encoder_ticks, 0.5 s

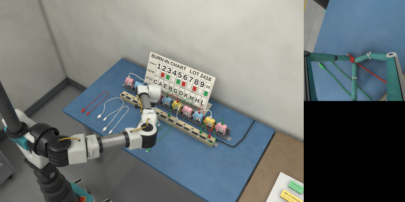R joints 80 40 -91 84 97 -94 48, 553 -247 769, -37 2 -93, 93 -5 -37, 13, tips 0 -21 168, 7 4 168, -8 5 167. Torso joints 317. Base. Camera -272 -955 2300, 52 40 -75, 57 -82 -4
2963,2506,1007,3007,3147,981,2588,13,0,-21,168,7,4,168,-8,5,167,317,0,0,2048

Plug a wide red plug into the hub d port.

2995,2510,1027,3013,3168,940,2596,6,0,-11,168,7,4,167,-8,5,167,317,0,0,2048
